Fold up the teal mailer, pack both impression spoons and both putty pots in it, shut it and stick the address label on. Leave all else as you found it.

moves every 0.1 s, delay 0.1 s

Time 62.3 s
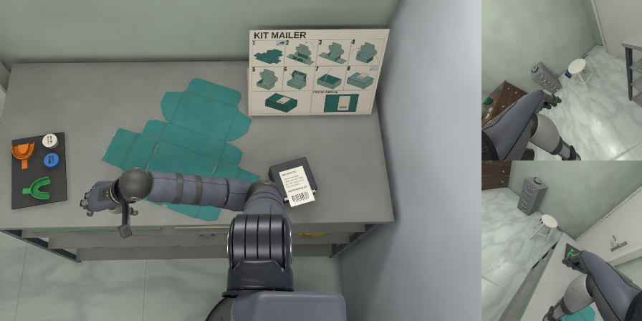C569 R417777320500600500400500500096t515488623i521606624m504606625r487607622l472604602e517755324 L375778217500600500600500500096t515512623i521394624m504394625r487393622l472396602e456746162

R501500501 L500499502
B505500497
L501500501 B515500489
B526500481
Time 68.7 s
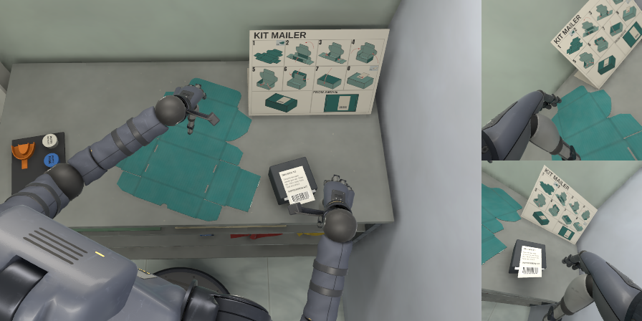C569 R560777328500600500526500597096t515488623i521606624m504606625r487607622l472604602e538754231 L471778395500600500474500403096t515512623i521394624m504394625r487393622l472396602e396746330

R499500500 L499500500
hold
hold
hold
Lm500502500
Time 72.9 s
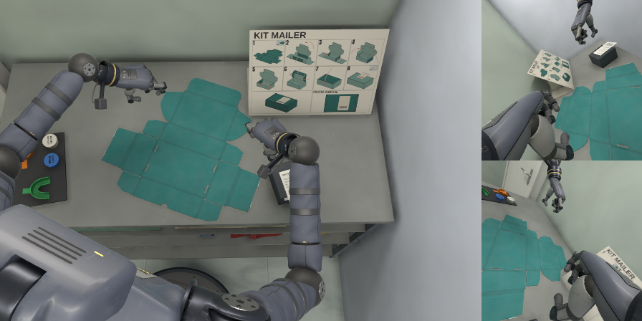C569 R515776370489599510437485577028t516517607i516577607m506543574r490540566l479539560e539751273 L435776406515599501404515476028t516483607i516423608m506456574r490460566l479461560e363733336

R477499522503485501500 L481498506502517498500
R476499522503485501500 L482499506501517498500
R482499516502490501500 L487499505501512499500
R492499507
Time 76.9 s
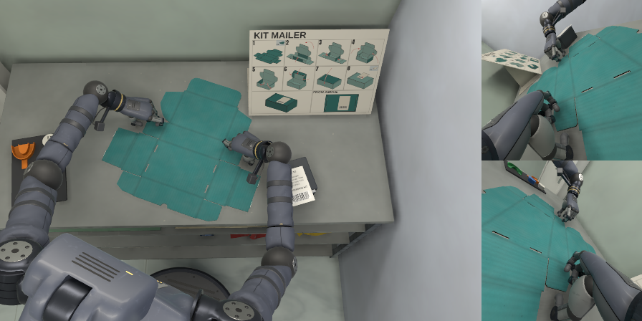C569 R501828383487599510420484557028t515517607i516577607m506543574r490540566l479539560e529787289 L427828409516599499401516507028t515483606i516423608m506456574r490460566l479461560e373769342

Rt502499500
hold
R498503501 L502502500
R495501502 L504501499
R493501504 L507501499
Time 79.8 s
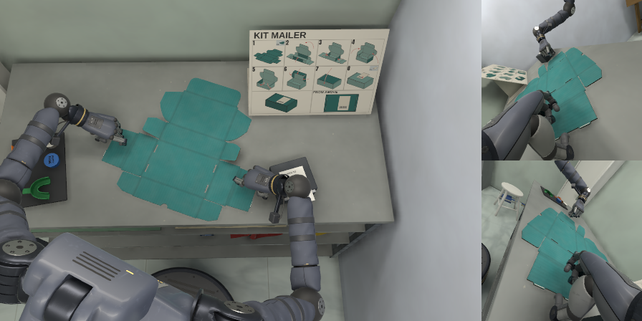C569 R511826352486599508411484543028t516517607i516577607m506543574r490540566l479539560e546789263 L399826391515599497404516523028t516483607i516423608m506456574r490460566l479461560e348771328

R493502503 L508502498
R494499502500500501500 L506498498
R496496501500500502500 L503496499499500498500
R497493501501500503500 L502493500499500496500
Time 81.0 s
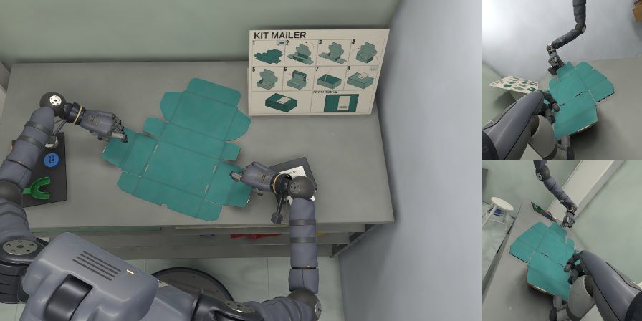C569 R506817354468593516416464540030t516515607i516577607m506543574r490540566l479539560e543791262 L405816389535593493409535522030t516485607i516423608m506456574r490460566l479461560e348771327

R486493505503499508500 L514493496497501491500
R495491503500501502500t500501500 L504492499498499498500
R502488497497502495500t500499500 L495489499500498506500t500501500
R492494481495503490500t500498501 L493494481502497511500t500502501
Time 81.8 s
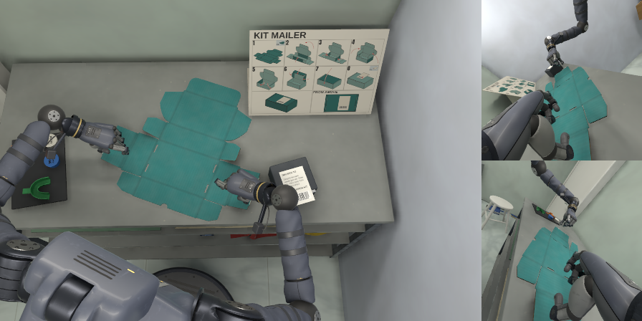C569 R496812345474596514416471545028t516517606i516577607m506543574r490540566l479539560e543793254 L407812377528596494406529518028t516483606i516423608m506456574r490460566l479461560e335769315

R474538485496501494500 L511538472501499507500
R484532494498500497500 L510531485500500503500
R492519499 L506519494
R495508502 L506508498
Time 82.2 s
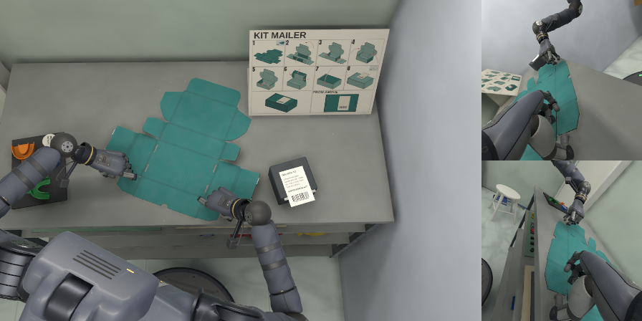C569 R484827335486599508414484549029t516517607i516577607m506543574r490540566l479539560e537796248 L410826361516599498403516516028t516483607i516423608m506456574r490460566l479461560e332771308

R494502503 L507502499
R495498503 L506498499
R497495502501500502500 L503495500500500498500
R497492501501500502500 L502492500
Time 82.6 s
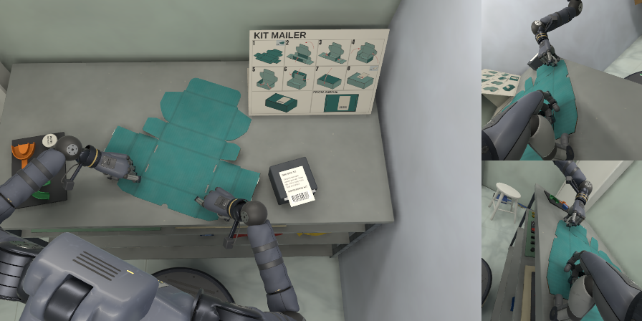C569 R482828335487599508414484549029t516516607i516577607m506543574r490540566l479539560e536797249 L413828360515599498403516516029t516484607i516423608m506456574r490460566l479461560e333772308

R496490500t500502499 L503490498
R496489501t501502499 L504489497t501498499
R495488502t501503499 L505488498
R494488502 L506488498t501497499
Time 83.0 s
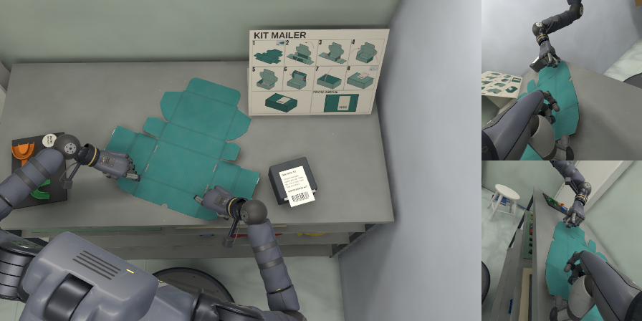C569 R481825336486599509414483548030t516515607i516577607m506543574r490540566l479539560e536796250 L413824360517599498403517516030t516485607i516423608m506456574r490460566l479461560e332771308

R494489501 L505489498
R503493498500502501500t500504498 L496494500499498500500t500496499
R511497494500503501500 L487498503499497500500
R511499495500503500500t500501499 L488499504500497500500t500499500
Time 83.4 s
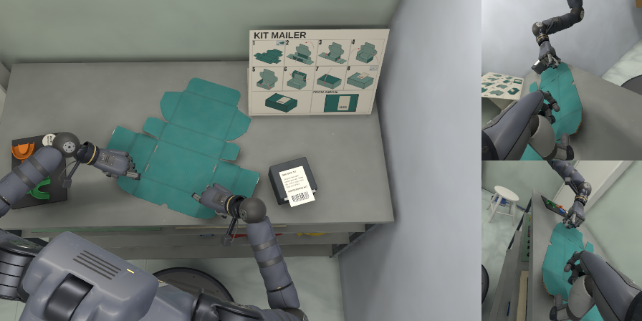C569 R480820336485598509415483549028t516517607i516577607m506543574r490540566l479539560e537796251 L413820359517599497403517515028t516483607i516423608m506456574r490460566l479461560e331770309

Rt500498500 Lt500501500e496495500
R501500500t500498501 L500500500t500502500
hold
hold
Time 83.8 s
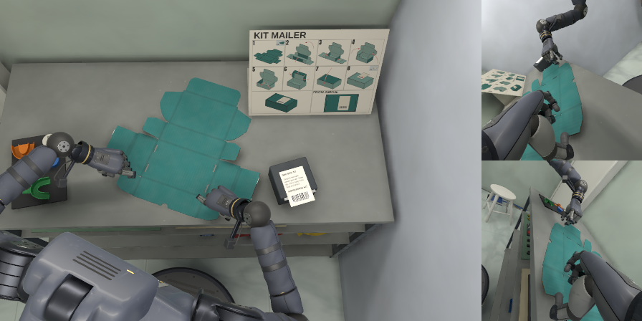C569 R483820335485598509416483552028t516518606i516577607m506543574r490540566l479539560e538795248 L411820360517599498402517513027t516482606i516423608m506456574r490460566l479461560e329768308

hold
R501499497500507500500 L516485506500502500500t499506507i499492509
R502499496501514501500e489505480 L532472514500504501500t499509511i499491511
R503500495501517501500 L543474521502505502500i499493508
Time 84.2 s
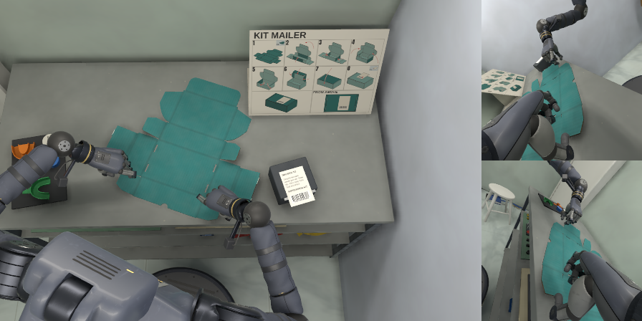C569 R483820334486599510418483555028t516517607i516577607m506543574r490540566l479539560e538796247 L413818361517599497402517514031t516485609i516421611m506456574r490460566l479461560e331768310

R503501495500517500500 L546485524504505504500
R501502496500517500500 L546501523508506505500
R499503497500518500500 L545515521512507505500t500501501
R498504497500518500500 L544525518514507504500
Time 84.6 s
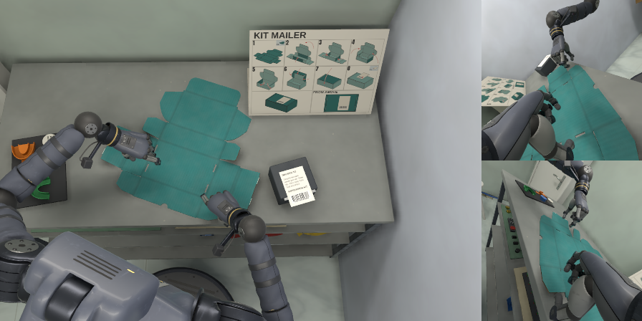C569 R485821332488598514435482573028t516517607i516577607m506543574r490540566l479539560e531798237 L432812371511599503403511523042t515492618i515414619m506456574r490460566l479461560e347773325

R497505498500517499500 L540528516514507504500
R496507499499517499500 L525527510510504503500
R495508500499517499500 L508524504
R494507500499517499500e468503490 L499522500
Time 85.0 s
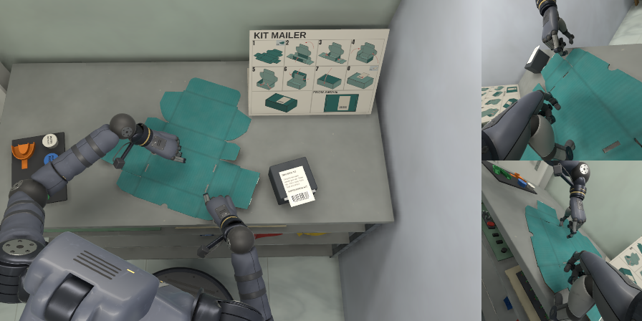C569 R484823332492598516456482588028t516517607i516577607m506543574r490540566l479539560e519801230 L448823378506598519405500532043t515493618i515414619m506456574r490460566l479461560e362778331

R494506499499516499500e476502492 L498517499
R497505500499510499500e487501496 L498518499
Li501501501
hold
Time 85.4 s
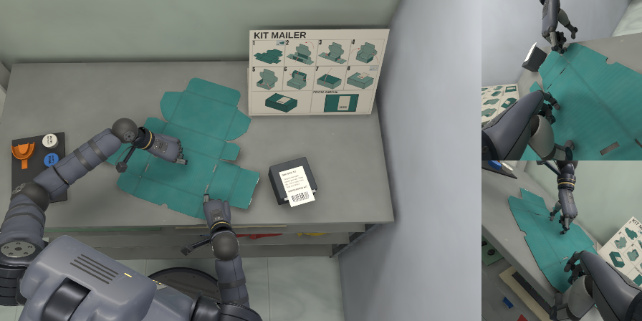C569 R481825331496599516476484596028t516517607i516577607m506543574r490540566l479539560e508802227 L448826378507597521405500532043t514493618i514413618m506456574r490460566l479461560e363779330

L499517500498501500500t501499501i502501502
hold
hold
Lt500498501
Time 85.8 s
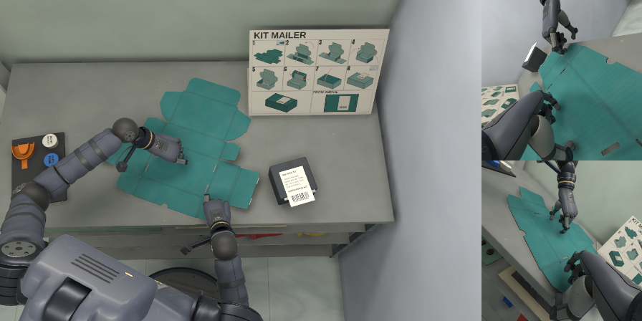C569 R482825331497599516476484596028t516517607i516577607m506543574r490540566l479539560e508802227 L448826379507597521405500532043t515494618i514414619m506456574r490460566l479461560e363779330

hold
R501502504
R501502505
R501502505 L497518500i502500501
Lt499497500
Li502500502
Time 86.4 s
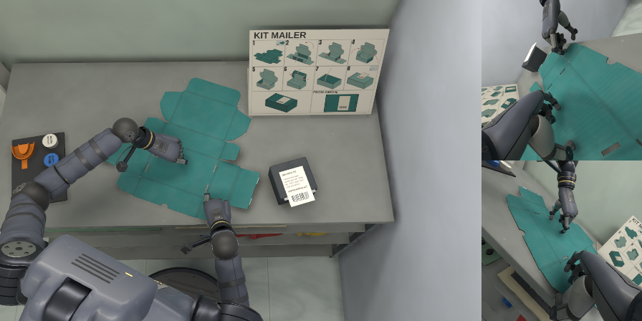C569 R482826332497599516476484596028t516517607i516577607m506543574r490540566l479539560e508802227 L448826379507597521405499532043t516493619i515414619m506456574r490460566l479461560e363779330

hold
R500501503
R500506504
R500511506e507500502
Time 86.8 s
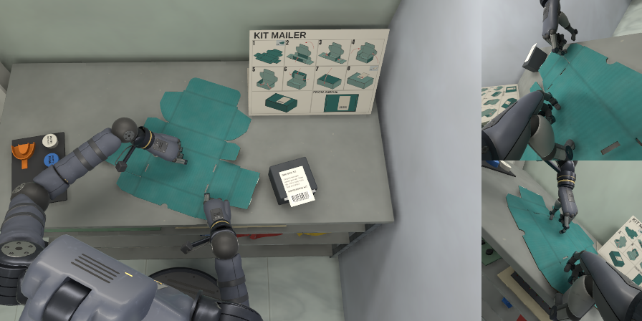C569 R482826332497599516476484596028t516517607i516577607m506543574r490540566l479539560e508802227 L448825379507597521405500532043t515492619i515413620m506456574r490460566l479461560e363779330

R499509509e511500507 Li503501501
R499503512e509501510
R498501513505502501500e501501503
R496499514510504503500
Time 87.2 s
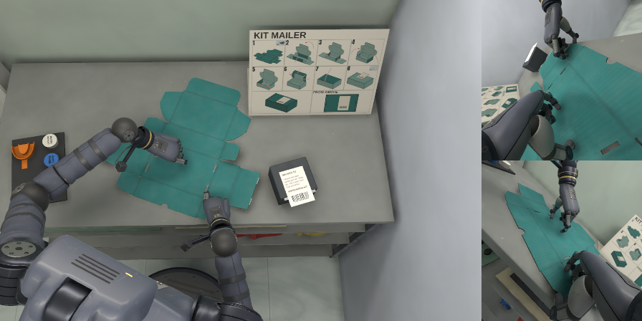C569 R481828334497599516476484596028t516517607i516577607m506543574r490540566l479539560e511802230 L448825379507597521405500532043t516492619i515413620m506456574r490460566l479461560e363779330

R488500515508509502500e476502495 Lt498499500
R479502517504514501500t500503499e461503502
R472502517501516501500t502504498e454502506 Li503500501
R469501517501516501500t505505498e454501509 Lt502498499i503497501
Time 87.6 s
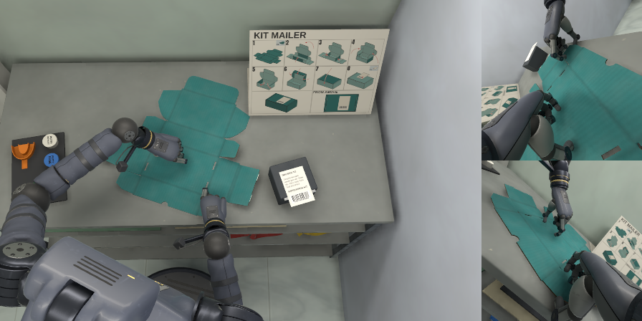C569 R478827338498597525488475596032t511514608i516577607m506543574r490540566l479539560e503803228 L448826379507597522405500532041t512493619i514417619m506456574r490460566l479461560e363779330

R474499516501516500500t504505498e459499510 L498518496i503495501
R479495514501515500500t504505498e467498512 Lt505499500i504496501
R484486516503514500500t506505498e475499515 Lt506499500i504495501
R487479519504513500500e484501519 Lt507499500i504492502
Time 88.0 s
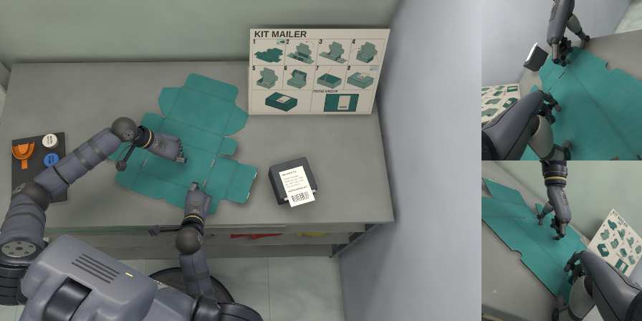C569 R468827341503597525510475596030t512515607i516577607m506543574r490540566l479539560e487802231 L448826380508597522405501532039t510492618i515419618m506456574r490460566l479461560e363779330

R493476524506508500500t508506497e501504526 Lt508499500i503491502
R500476528507503499500t509506496e518506531 Lt508500501i503489503
R506481531507501499500t509506496e528506535 Lt509500501i503489503
R507489532507501500500t509505497e530504536 Li503488502
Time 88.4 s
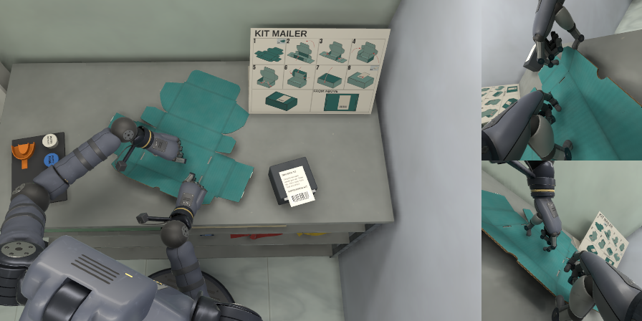C569 R466817348508595531520468593029t513517607i516577607m506543574r490540566l479539560e488804240 L448826380508597522405501532040t512492617i516418618m506456574r490460566l479461560e363779330

R505499527504501500500t508503498e524502527 Li503487502
Rt504500499e516500515 Lt508499501i503486502
R499503496499501500500t501499499e516500505 L499518496i502486502
R495507481496501501500t501498500e520500501 L500518495i501486501
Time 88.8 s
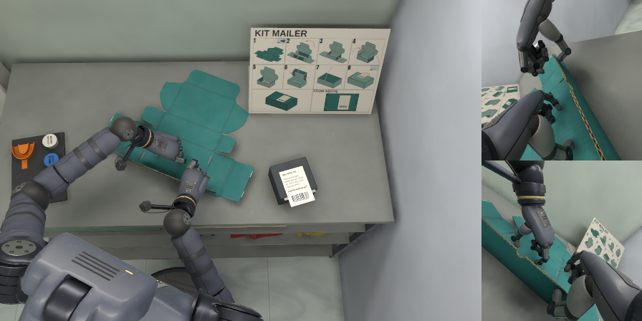C569 R467814356508593537520463590024t522521605i516577607m506543574r490540566l479539560e499805251 L448826380509597521405501533040t515491618i517417619m506456574r490460566l479461560e363779330

R493515477493500502500t497497500e522499501 Lt507501501i501485501
R494519479492500502500t496497500e517499498 Lt507501501i500485501
R500503481495499501500t496497500e511499494 Li500484501
R507481482497498501500t496498500e509499493 Lt507502500i500483500
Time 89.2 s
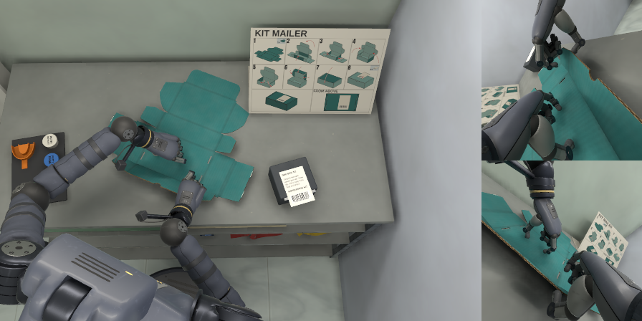C569 R465820347507595529521470593026t520519606i516577607m506543574r490540566l479539560e507805251 L448825380508597521406501533040t515492618i516417619m506456574r490460566l479461560e363779330

R513471482499497501500t497498500e512499493 Li500483500
R518473482500497500500t498499500e516498489
R523479481501497499500e516497480 Li500489500
R525483481502497499500t500499500e520495476 L499518496i500492500
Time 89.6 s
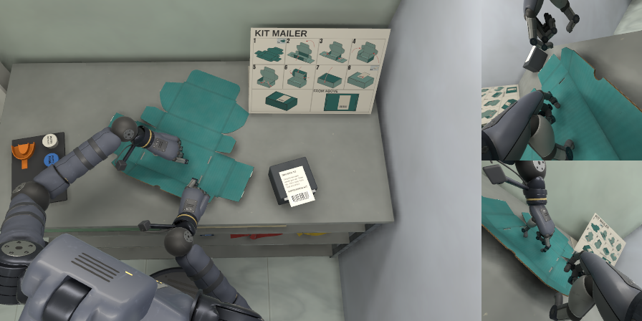C569 R469809338505596528518471594028t516518606i516577607m506543574r490540566l479539560e512804247 L448826380508597521406501533045t515492618i515408619m506456574r490460566l479461560e363779330

R518491488e517496484 Li501493500
R508497497500499500500e507499495 Lt507501500i501495500
Lt507500501i501496501
Li501497501
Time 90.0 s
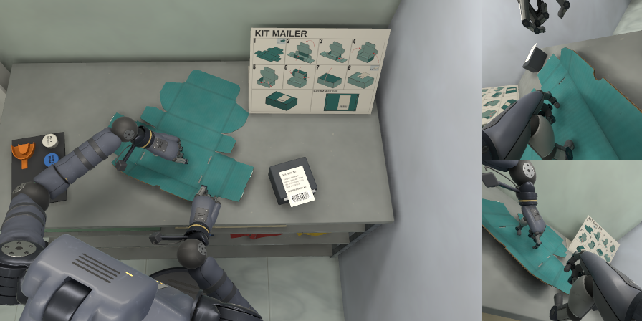C569 R476804332505595531515469594028t516517607i516577607m506543574r490540566l479539560e518802240 L448826379508597521406501533045t514493618i514408619m506456574r490460566l479461560e363779330

R500501503500499500500 L499516496i501498501
R502504506500489500500 L499507496t506500500i501499501
R504507509500478500500 L498496499i501500501
R506508510500473500500 L492493514499502501500i502502501
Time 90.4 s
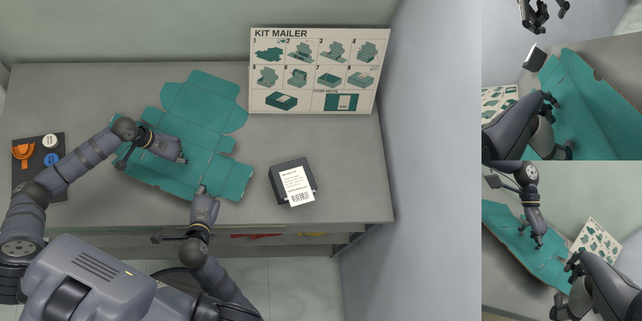C569 R476805333503595531509469595028t516517607i516577607m506543574r490540566l479539560e521802241 L448826379507598521406500533045t515492618i514408620m506456574r490460566l479461560e363779330

R505508509500471501500 L487494530500505500500t499500501i501504500
R503508509500471501500 L489502524500505499500t496501500i500505499
R503510510500471501500 L495510510t496501500
R504513510501471501500 L499516501
